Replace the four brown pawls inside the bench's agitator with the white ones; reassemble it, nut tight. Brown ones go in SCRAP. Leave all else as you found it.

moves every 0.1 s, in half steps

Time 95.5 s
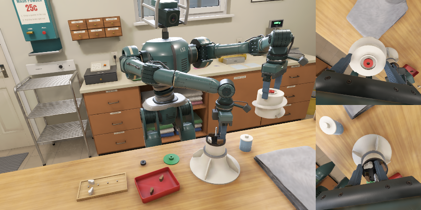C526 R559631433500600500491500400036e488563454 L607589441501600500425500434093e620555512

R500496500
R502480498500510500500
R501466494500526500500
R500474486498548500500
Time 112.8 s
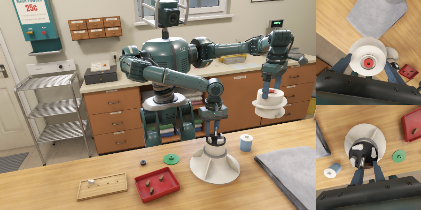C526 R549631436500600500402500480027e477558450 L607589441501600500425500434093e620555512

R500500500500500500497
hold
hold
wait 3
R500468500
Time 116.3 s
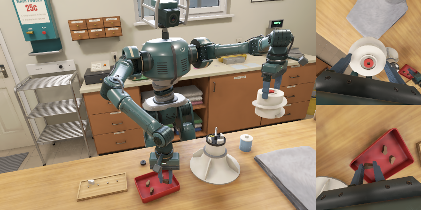C526 R497662401500600500400500507026e445574446 L607589441501600500425500434093e620555512

R500536498
R500524500
R500514500
hold
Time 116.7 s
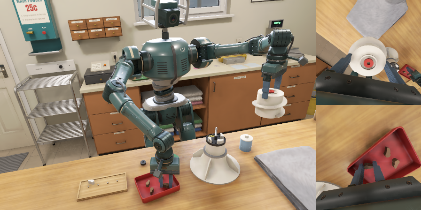C526 R497666401500600500400500507026e447578446 L607589441501600500425500434093e620555512

hold
hold
R500504500500500500510
hold
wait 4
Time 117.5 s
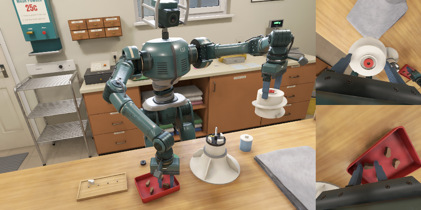C526 R497667401500600500400500507036e447578446 L607589441501600500425500434093e620555512

hold
R498498500
R498480500
R500450500
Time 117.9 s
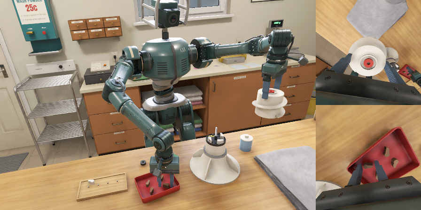C526 R497664401500600500400500507036e447577446 L607589441501600500425500434093e620555512

R498426500
R488416502
R464430505
R432460507
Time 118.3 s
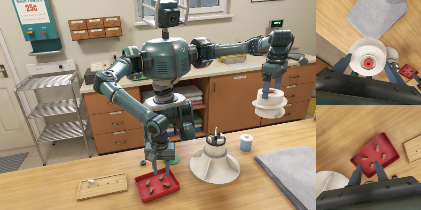C526 R492648401500600499400500507036e439567447 L607589441501600500425500434093e620555512

R409486510
R397498512e419486525
R395502512e419488531
R395502512502500500500
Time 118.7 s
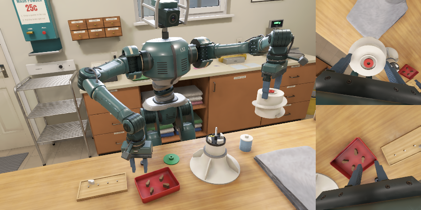C526 R472647403500600499400500507036e421564452 L607589441501600500425500434093e620555512

R393502513
R395502512
R395502512
R393502513
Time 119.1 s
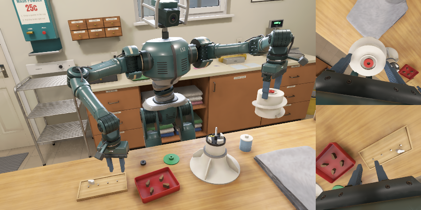C526 R446648406500600500400500507036e406565461 L607589441501600500425500434093e620555512

R395502512
R394502510
R398508510
R405518511
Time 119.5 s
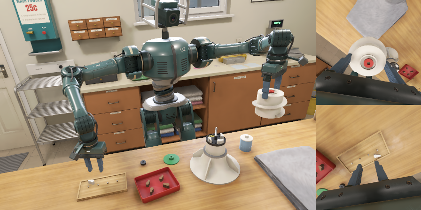C526 R423649408500600500400500507036e395566471 L607589441501600500425500434093e620555512

R426532508
R458548506e498508500
R482542502500502500500e507504491
R494520499
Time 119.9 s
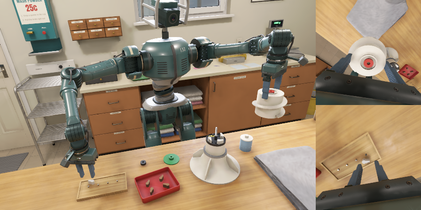C526 R415657409500600500400500508036e393568473 L607589441501600500425500434093e620555512

R500504500500500500500
hold
hold
R510516499500526500500
R516530498500548500500
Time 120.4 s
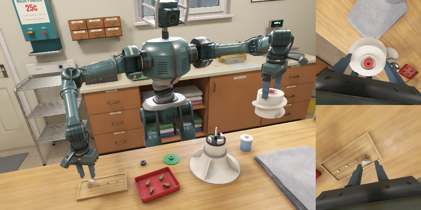C526 R416659409500600500401500515036e394568472 L607589441501600500425500434093e620555512

R512524498500536500500
hold
hold
hold
